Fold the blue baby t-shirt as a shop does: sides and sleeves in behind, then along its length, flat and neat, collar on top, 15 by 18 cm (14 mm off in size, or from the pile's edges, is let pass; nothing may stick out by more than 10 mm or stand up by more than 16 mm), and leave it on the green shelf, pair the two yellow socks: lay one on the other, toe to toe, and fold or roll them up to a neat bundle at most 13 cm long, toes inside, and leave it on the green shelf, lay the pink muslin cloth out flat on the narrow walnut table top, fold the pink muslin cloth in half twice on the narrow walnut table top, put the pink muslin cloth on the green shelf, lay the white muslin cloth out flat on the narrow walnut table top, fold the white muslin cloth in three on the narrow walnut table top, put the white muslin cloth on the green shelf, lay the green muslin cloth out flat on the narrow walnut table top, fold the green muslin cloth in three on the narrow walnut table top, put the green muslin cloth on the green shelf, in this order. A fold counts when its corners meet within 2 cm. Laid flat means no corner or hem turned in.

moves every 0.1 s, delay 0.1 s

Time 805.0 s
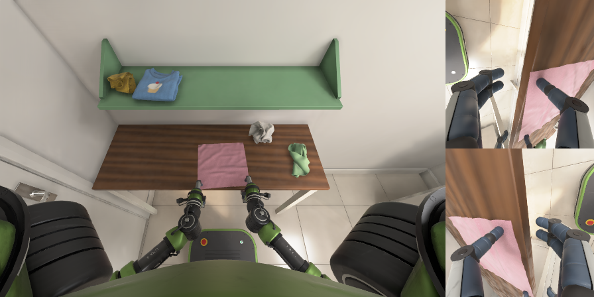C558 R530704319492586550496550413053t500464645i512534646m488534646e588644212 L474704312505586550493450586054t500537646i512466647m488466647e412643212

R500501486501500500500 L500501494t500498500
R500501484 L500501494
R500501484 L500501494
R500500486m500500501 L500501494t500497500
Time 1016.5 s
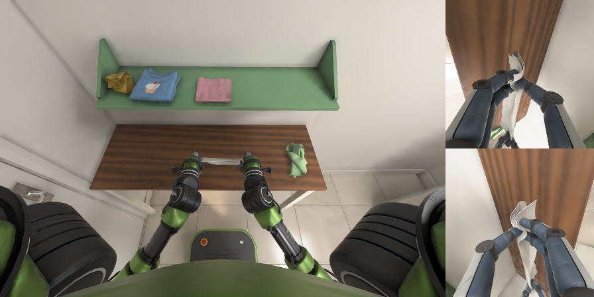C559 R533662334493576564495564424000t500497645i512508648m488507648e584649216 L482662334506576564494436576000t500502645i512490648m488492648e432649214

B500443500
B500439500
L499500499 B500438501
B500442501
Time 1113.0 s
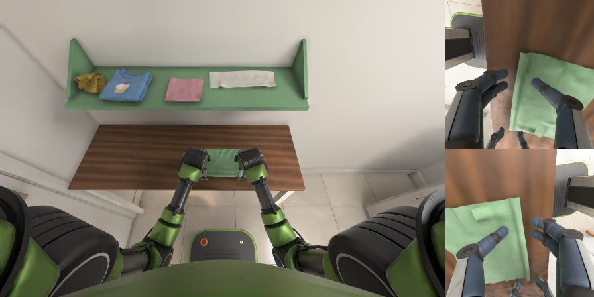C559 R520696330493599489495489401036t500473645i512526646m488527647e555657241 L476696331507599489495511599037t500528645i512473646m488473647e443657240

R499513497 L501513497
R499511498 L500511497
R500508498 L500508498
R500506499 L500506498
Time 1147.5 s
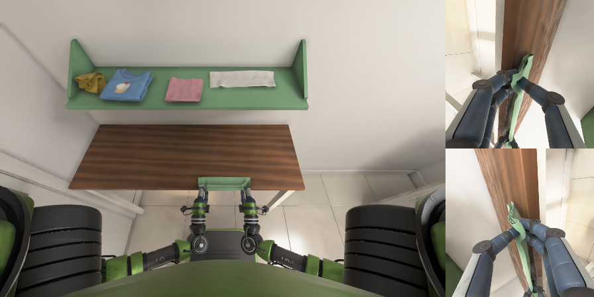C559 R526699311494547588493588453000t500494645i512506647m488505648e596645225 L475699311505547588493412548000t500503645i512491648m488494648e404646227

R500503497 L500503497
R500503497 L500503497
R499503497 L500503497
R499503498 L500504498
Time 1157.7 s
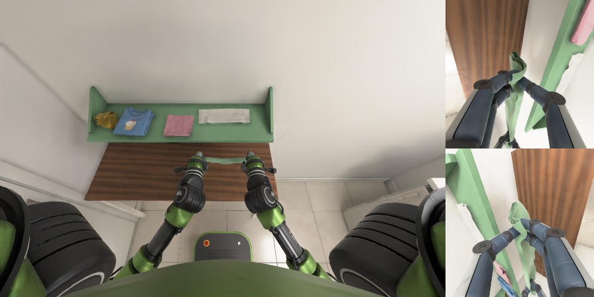C558 R528660334494576565493564424000t500494645i512506647m488505648e577648215 L479660335507576564495436577000t500504645i512492648m488495648e425649218

R500485502497501501500 L500484502497498499500
R500480504496502501500 L500479503496498499500
R500476506495502501500 L500476505495498499500
R500473508494503501500 L500473508494498499500
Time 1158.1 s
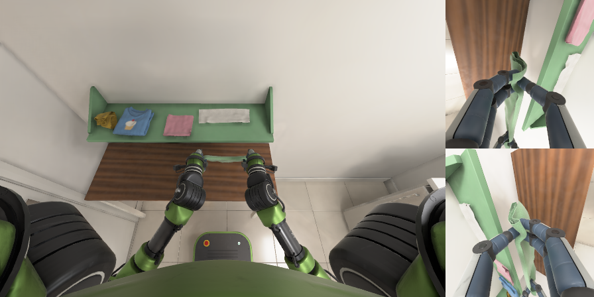C558 R528656335495578562492562422000t500494645i512506647m488505648e574650218 L479656335506578562493439579000t500504645i512492648m488495648e428650222

R500472510493503501500 L500472510494497499500
R500473512493502501500 L501472512493497499500
R500474514493502501500 L501474514493497499500
R500475517494501501500 L501475517493498500500
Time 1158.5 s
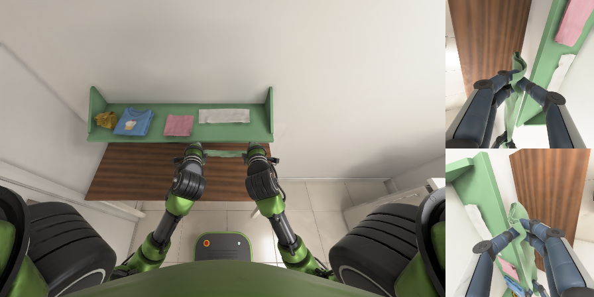C558 R528647338495582556489556418000t500494645i512506647m488505648e566653229 L479647339506582557490444582000t500504645i512492648m488495648e436654232

R500475520494501501500 L500476520494499500500
R500477524494500500500 L500477524494500500500
R500479526494500500500 L500479526494500500500
R500482528494500500500 L500482529495500500500
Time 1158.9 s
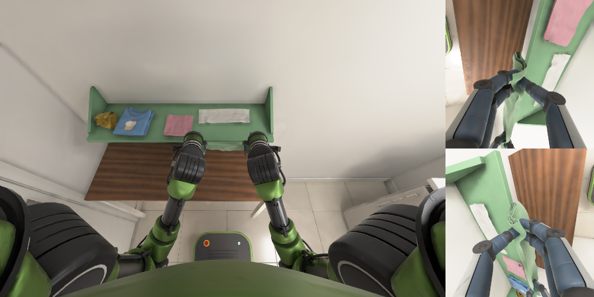C559 R528640346495586550488549414000t500494645i512506647m488505648e557655243 L479639346505587550488451586000t500504645i512492648m488495648e446655245

R500485530495500500500 L500485529495500500500
R500491530495500500500 L500491530496500500500
R500494529496500500500 L500494529496500500500
R500497529497500500500 L500497529496501500500
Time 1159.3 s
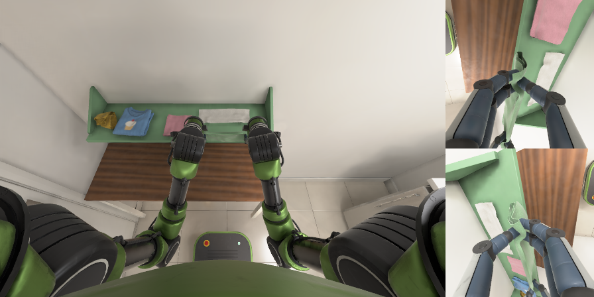C559 R528636354495589545488545411000t500494645i512506647m488505648e551654257 L479636354505589546488455589000t500504645i512492648m488495648e452654258

R501498530497500500500 L500498530
R500499531497500500500 L500499531497500500500
R500500531497500500500 L500500531497500500500
R500500531497500500500 L500500531497500500500
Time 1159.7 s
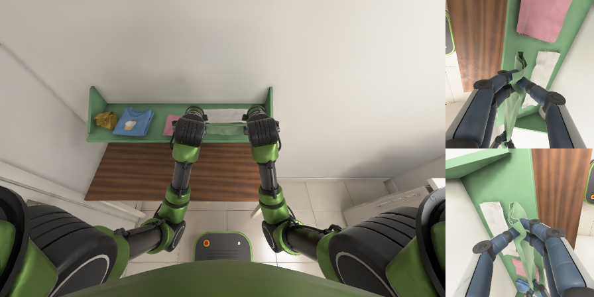C559 R528636365495591541488541409000t500494645i512506647m488505648e549652267 L479636366505591542489459591000t500504645i512492648m488495648e455652268

R500500531 L500500531497500500500
R501501531498500500500 L500501530
R500502529 L499502529
R500504527499500500500 L500504527499500500500
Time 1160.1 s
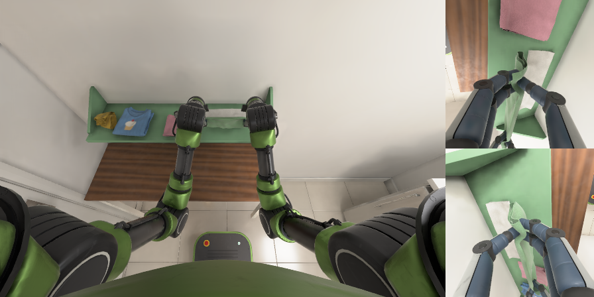C558 R531635377495592539489538408000t500494645i512506647m488505648e551648278 L482635376505592539488462592000t500504645i512492648m488495648e460647278

R500505524499500500500 L500506524
R500506520 L500506521499500500500
R500506516 L500506517
R500505512 L500504512
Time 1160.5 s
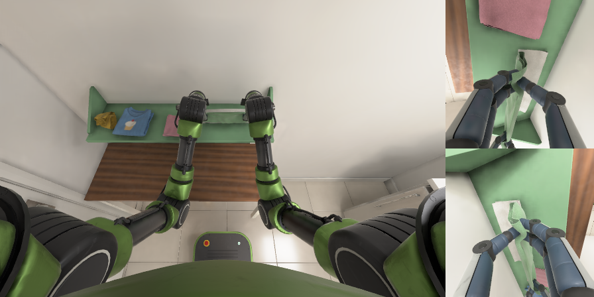C558 R531637384495593538489537408000t500494645i512506647m488505648e550646283 L482637384505592538488463592000t500504645i512492648m488495648e461645283

R500503508500500500500 L500503508
hold
R500500501
hold
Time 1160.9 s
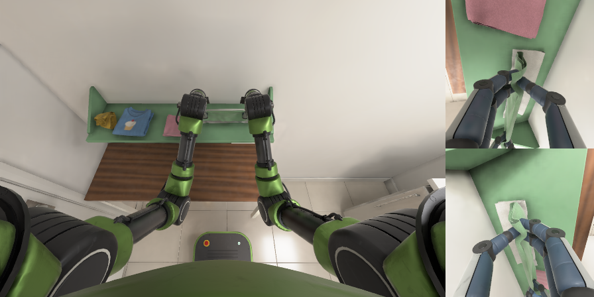C558 R531638387495593537489537408000t500494645i512506647m488505648e550645284 L481638387505593538488463592000t500504645i512492648m488495648e461645284

hold
hold
hold
L500499498
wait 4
R500500499
R500501499 L500501499499500500500
R500503498499500500500 L500503498
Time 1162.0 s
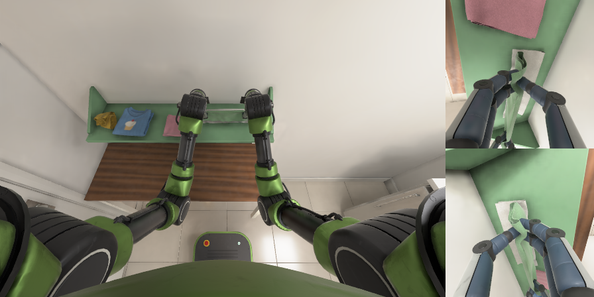C558 R531638388495593537489537408000t500494645i512506647m488505648e550645284 L482638387505592538488463592000t500504645i512492648m488495648e461645284

R500505498 L500505498498500500500
R500507496498500500500 L500507496
R500508494 L500508494
R500508491500500500500 L500508491
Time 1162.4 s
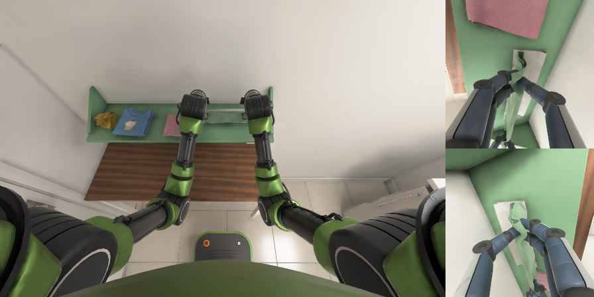C558 R531640387495593536489535407000t500494645i512506647m488505648e550646283 L482640387505593536488465593000t500504645i512492648m488495648e461645283

R500507488 L500507488501500500500
R500506486502500500500 L500506486502500500500
R500506485502500500500 L500506486503500500500
R500506486503500500500 L500507486503500500500
